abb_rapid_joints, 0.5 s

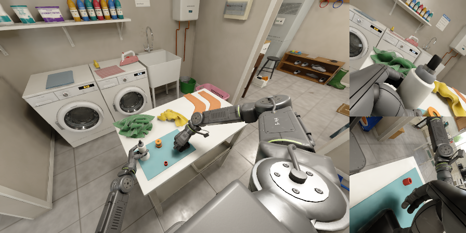R joints 72 68 -108 95 130 -39 -114, 441 -285 56, 31 7 -95, -23 97 -1, 33, tips 12 16 105, 20 61 106, 5 62 106, -8 35 49, -18 34 45. L joints 8 1 -34 82 40 -11 46, 518 -105 78, 22 -94 -25, -98 -22 -2, 25, tips 14 -19 105, 20 -55 105, 6 -58 105, -9 -36 47, -18 -35 43. Torso joints 808. Base. Head -33 43. Camera 122 -47 663, 61 -39 -69, -54 -84 0
T_ROB_R: MoveAbsJ [72.4,68.1,-108.3,94.7,129.7,-39.5,-114.4], vmax, fine, tool0;
T_ROB_R: g_MoveTo 32.6;
T_ROB_R: Set_thumb [12.4,15.9,104.8];
T_ROB_R: Set_index [20.0,60.6,105.8];
T_ROB_R: Set_middle [5.1,61.5,106.2];
T_ROB_R: Set_ring [-8.5,35.2,49.2];
T_ROB_R: Set_little [-18.3,33.7,44.9];
T_ROB_L: MoveAbsJ [8.4,1.0,-33.5,81.8,39.5,-11.2,45.7], vmax, fine, tool0;
T_ROB_L: g_MoveTo 25.2;
T_ROB_L: Set_thumb [13.5,-18.8,104.7];
T_ROB_L: Set_index [20.4,-55.1,105.2];
T_ROB_L: Set_middle [6.0,-58.3,104.9];
T_ROB_L: Set_ring [-8.6,-35.9,47.2];
T_ROB_L: Set_little [-18.5,-35.0,42.6];
Set_torso [807.5];
Set_base [0.0,0.0,0.0];
Set_head [-32.7,43.3];

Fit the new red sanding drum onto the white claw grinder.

T_ROB_R: MoveAbsJ [76.0,57.6,-111.2,102.7,119.9,-43.9,-106.1], vmax, fine, tool0;
T_ROB_R: g_MoveTo 49.2;
T_ROB_R: Set_thumb [12.6,8.5,104.9];
T_ROB_R: Set_index [19.9,69.6,105.7];
T_ROB_R: Set_middle [5.1,70.0,105.6];
T_ROB_R: Set_ring [-8.4,32.4,53.2];
T_ROB_R: Set_little [-17.6,32.2,48.7];
T_ROB_L: MoveAbsJ [8.5,1.1,-33.7,81.7,39.6,-10.9,45.7], vmax, fine, tool0;
T_ROB_L: g_MoveTo 10.0;
T_ROB_L: Set_thumb [12.9,-29.9,102.7];
T_ROB_L: Set_index [19.8,-50.1,104.0];
T_ROB_L: Set_middle [5.2,-53.0,103.1];
T_ROB_L: Set_ring [-8.7,-35.8,47.5];
T_ROB_L: Set_little [-18.1,-35.1,42.6];
Set_head [-32.6,43.3];
